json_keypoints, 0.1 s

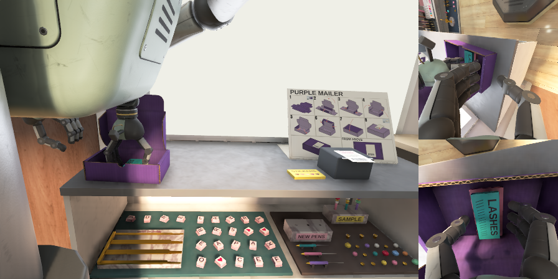R 501 47 751, 0 -1 -100, 7 100 -1, 71, tips 0 -45 145, 23 44 146, 0 44 146, -23 43 146. L 465 211 831, 1 -60 -80, -1 80 -60, 31, tips 0 25 145, 23 -23 146, 0 -23 146, -23 -23 146. Base. Camera -163 -166 1029, 96 -4 -28, -4 -100 4
{"right": {"points": [500.9, 48.3, 871.1, 498.3, 2.1, 751.4, 504.3, 92.6, 750.7], "thumb": [0.0, -44.6, 144.7], "index": [23.0, 44.2, 146.3], "middle": [0.0, 43.8, 146.1], "ring": [-23.0, 43.1, 146.2]}, "left": {"points": [464.3, 282.8, 927.2, 464.7, 230.8, 816.1, 465.1, 190.3, 846.6], "thumb": [0.0, 25.1, 144.5], "index": [23.0, -23.0, 146.2], "middle": [0.0, -23.4, 146.4], "ring": [-23.0, -23.0, 146.5]}, "base": [0.0, 0.0, 0.000]}

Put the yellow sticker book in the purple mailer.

{"right": {"points": [501.1, 48.5, 873.2, 498.5, 1.9, 753.5, 504.6, 93.2, 752.8], "thumb": [0.0, -45.1, 144.7], "index": [23.0, 43.2, 146.3], "middle": [0.0, 44.1, 146.2], "ring": [-23.0, 43.4, 146.2]}, "left": {"points": [464.3, 282.8, 927.0, 464.7, 231.0, 815.8, 465.2, 190.2, 846.6], "thumb": [0.0, 25.0, 144.6], "index": [23.0, -23.2, 146.2], "middle": [0.0, -23.3, 146.5], "ring": [-23.0, -23.4, 146.5]}, "base": [0.0, -0.1, 0.000]}
